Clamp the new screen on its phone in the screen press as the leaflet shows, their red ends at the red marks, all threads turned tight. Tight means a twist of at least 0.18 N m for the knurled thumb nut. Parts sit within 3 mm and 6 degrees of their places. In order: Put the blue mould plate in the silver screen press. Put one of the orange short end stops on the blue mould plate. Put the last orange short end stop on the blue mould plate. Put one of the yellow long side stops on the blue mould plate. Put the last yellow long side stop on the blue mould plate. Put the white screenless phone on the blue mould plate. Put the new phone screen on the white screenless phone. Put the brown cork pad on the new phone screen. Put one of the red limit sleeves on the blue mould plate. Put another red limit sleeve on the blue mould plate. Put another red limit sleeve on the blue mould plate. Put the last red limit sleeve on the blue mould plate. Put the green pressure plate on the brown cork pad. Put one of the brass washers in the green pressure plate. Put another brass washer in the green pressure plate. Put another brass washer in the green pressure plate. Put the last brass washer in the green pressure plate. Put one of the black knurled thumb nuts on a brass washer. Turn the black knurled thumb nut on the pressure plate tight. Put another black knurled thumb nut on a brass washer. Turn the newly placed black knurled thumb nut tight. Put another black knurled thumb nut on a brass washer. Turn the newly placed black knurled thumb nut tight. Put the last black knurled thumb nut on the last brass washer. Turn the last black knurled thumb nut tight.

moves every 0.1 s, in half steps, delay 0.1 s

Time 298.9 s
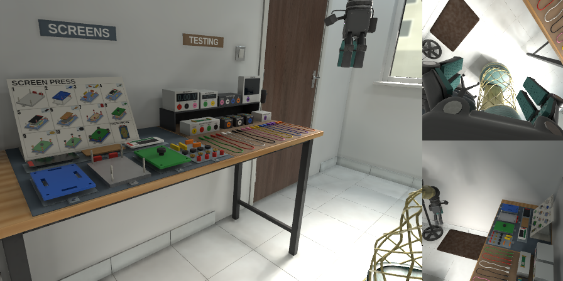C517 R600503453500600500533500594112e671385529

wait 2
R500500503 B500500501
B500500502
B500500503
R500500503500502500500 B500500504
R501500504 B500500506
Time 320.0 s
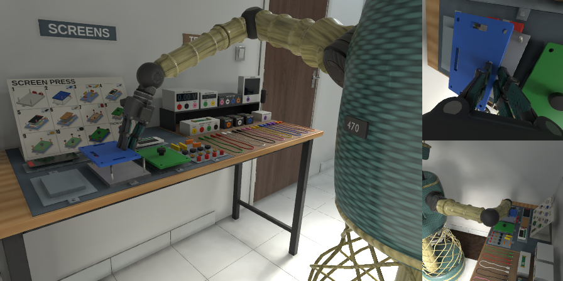C517 R434568454470592473569540560015e540466535

R507500505
R509500505
R509498505498500501500
R509498505
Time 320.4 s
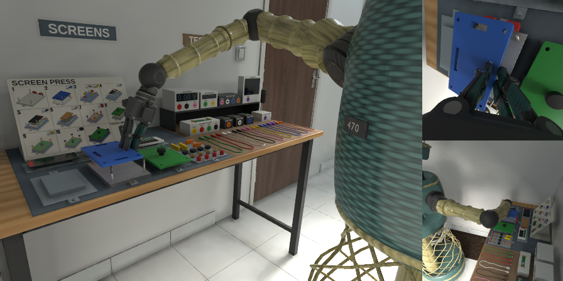C517 R436569456470591473569541560015e542468536

R508500507
R508500507
R508498507
R508498504
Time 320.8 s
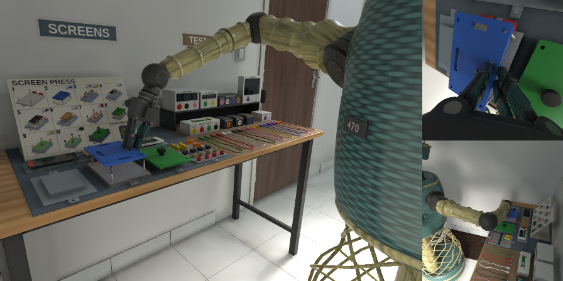C517 R438569457470591473569541560015e545470538

R508500504
R507502505
R505502503
R503504500
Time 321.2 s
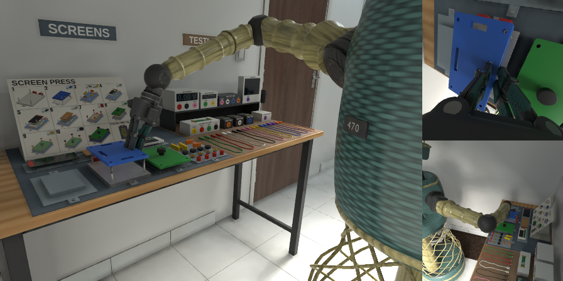C517 R439569458470591473569541560015e548472539

R502508499
R502508499e497508500
R500508500e498508501
R500508500
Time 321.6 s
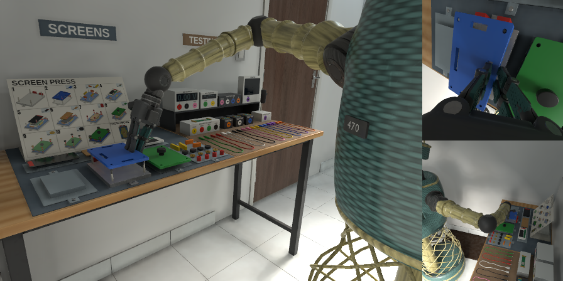C517 R439571458470591473569541560015e547473539

R502508499
R500508497
R502508499
R502508499
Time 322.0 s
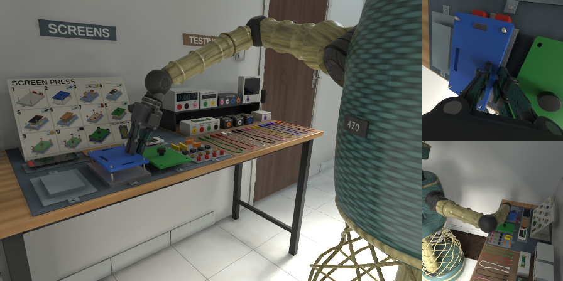C517 R439574458470591473569541560015e546473539

R502508499
R500508500
R500508500
R502508499
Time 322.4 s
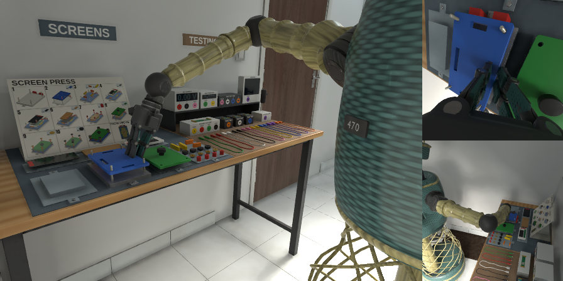C517 R439576458470591473569541560015e545473538

R502496499 B500500500
hold
R500496497
hold
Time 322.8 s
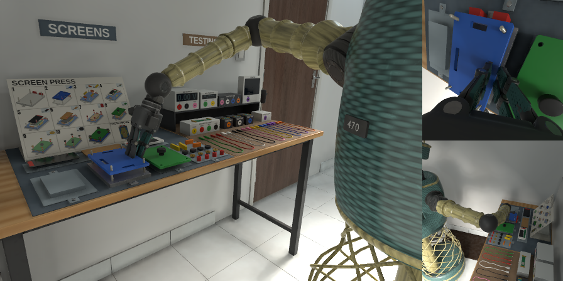C517 R439576458470591473569541560015e545473538

hold
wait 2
R502498499
R503500500
R501500502
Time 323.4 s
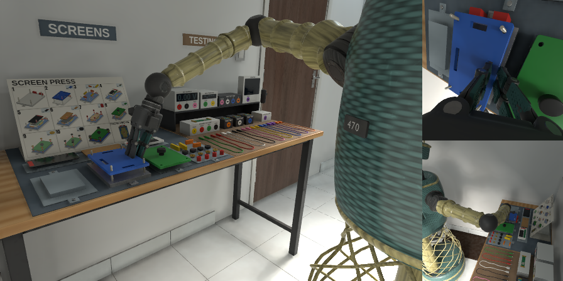C517 R439576458470591473569541560015e545473538

R498500501
R497498500
R497498497
R499498496
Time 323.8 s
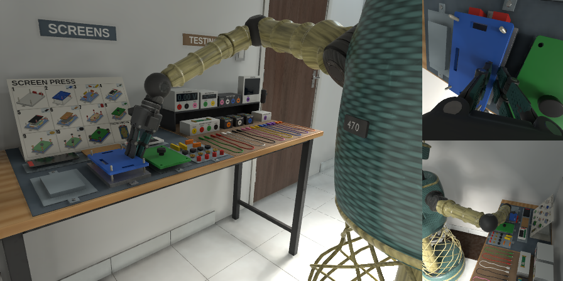C517 R439576459470591472569541560015e545473538

R502498496
hold
R503498497
hold
R503498500
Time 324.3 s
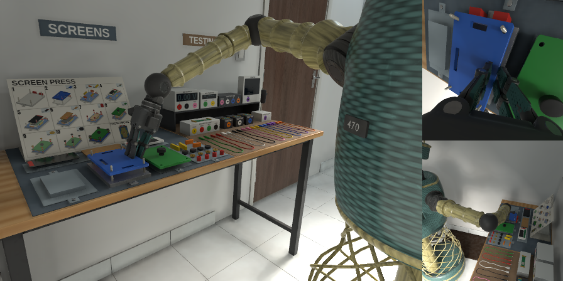C517 R439576458470591473569541560015e545472538

hold
hold
R500500500
R499502498
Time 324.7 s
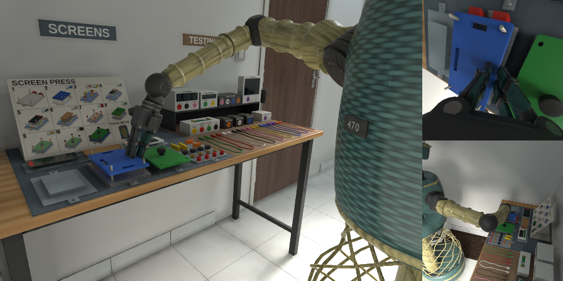C517 R439576458470591473569541560015e545473538

R500504497
R502506499
R502508499
R500508497500500500500
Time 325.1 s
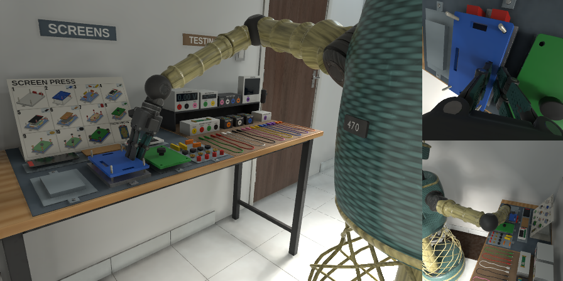C517 R439578458470591473569541560015e544472538

R500508497502500499500
R499506498503500497500
R502504499
R502504499502500499500
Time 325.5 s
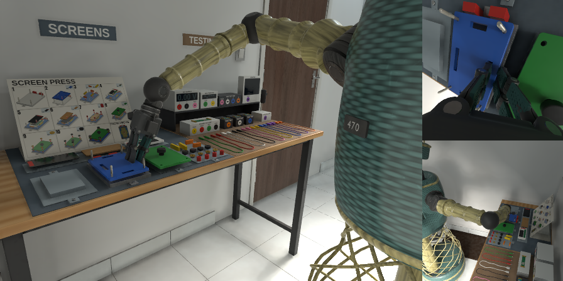C517 R439580458471592474569539560015e541471536

hold
hold
hold
R502498499500500500510
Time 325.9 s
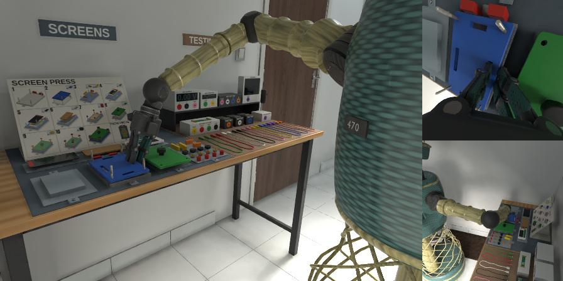C517 R439581458472593475570538561015e540470536

R502498499500500500507
hold
hold
R500494500
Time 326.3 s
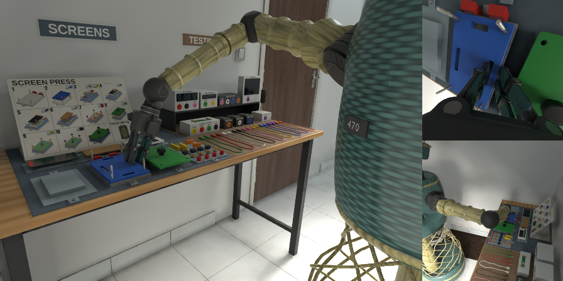C517 R439580458472593475570538561022e540470536

R503480503
R509468511502500499500e530512515
R521462529505500496500e551526525
R529460546505502493500e568546533
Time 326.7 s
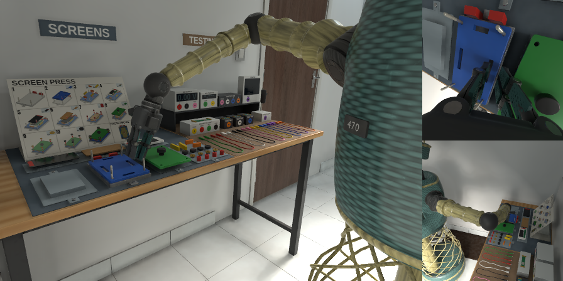C517 R441576460473593476570537561022e544471537

R531464552505502493500e575580535
R533478553507502492500e572612532
R536490554508502491500
R537496555508502491500e561618515
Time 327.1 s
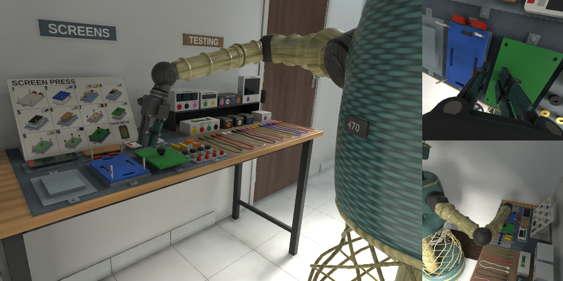C517 R448569472477595479573531561022e560489545

R538498559508502491500e556602506
R548506575510502490500e560586501
R554510583511502488500e564586497
R561516595514504486500e566582493
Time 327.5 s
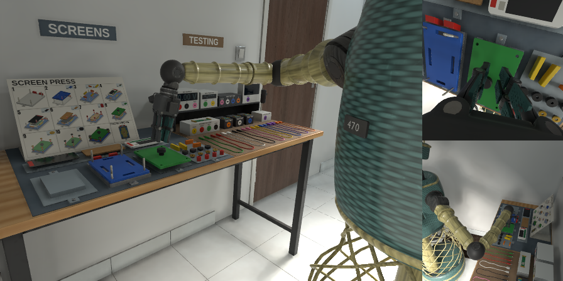C517 R458570486484597485575522562022e574514546

R566518604516504485500e569572490
R565520602514504486500e562558488
R561518595513504487500e555542489
R551514579513502487500e542526492
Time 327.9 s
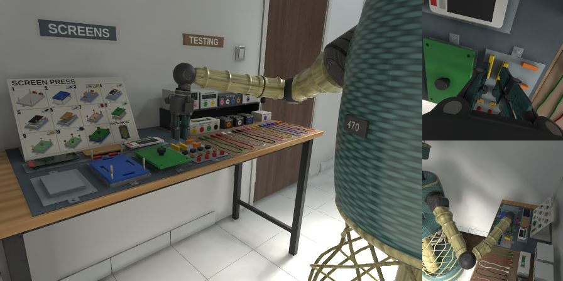C517 R470573505492599492578511562022e589531543

R540510563510502490500
R528506541507502492500
R519504526506500495500
R510500512
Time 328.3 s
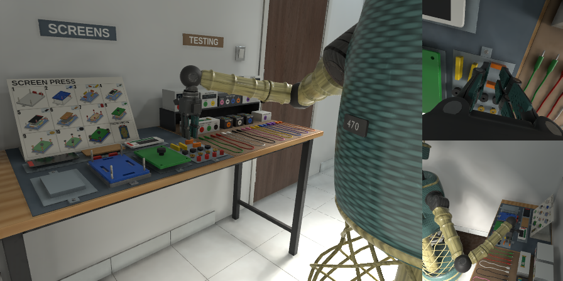C517 R479576519499600498579502561022e597536542

hold
hold
hold
hold
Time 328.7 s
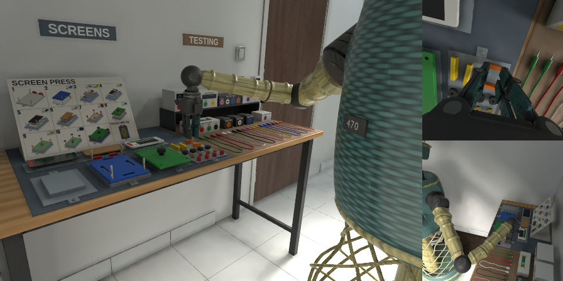C517 R481576520500600499579501561022e598536542

R500502497500500500523
R500506497
R500510497
R502512499
